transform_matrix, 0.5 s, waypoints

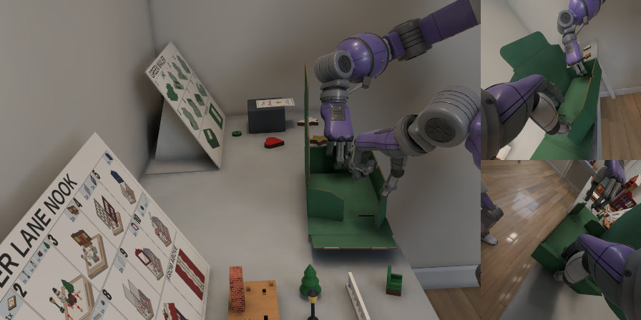R 497 -140 812, 6 -13 -99, 3 99 -13, 7, tips 16 39 124, 23 62 125, 6 61 124, -11 43 54. L 488 113 883, 12 -20 -97, -51 83 -24, 44, tips 15 -17 125, 24 -77 125, 6 -77 125, -10 -41 66. Base. Camera 707 864 1273, 2 -92 -40, -100 1 -7
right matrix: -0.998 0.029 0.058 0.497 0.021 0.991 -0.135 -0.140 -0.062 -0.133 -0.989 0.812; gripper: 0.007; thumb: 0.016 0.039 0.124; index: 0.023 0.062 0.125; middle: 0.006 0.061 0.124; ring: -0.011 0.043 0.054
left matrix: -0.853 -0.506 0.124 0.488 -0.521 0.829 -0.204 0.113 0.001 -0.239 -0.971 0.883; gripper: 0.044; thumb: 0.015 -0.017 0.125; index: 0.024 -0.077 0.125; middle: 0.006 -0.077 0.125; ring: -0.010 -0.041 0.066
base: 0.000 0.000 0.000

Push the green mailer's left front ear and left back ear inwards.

right matrix: -0.998 0.033 0.057 0.498 0.023 0.987 -0.161 -0.139 -0.061 -0.160 -0.985 0.811; gripper: 0.000; thumb: 0.017 0.062 0.115; index: 0.022 0.053 0.122; middle: 0.006 0.054 0.121; ring: -0.010 0.043 0.056
left matrix: -0.596 -0.790 0.140 0.491 -0.803 0.584 -0.124 0.121 0.016 -0.186 -0.982 0.883; gripper: 0.089; thumb: 0.015 0.005 0.125; index: 0.024 -0.099 0.125; middle: 0.006 -0.099 0.125; ring: -0.010 -0.040 0.066
base: 0.000 0.000 -0.001
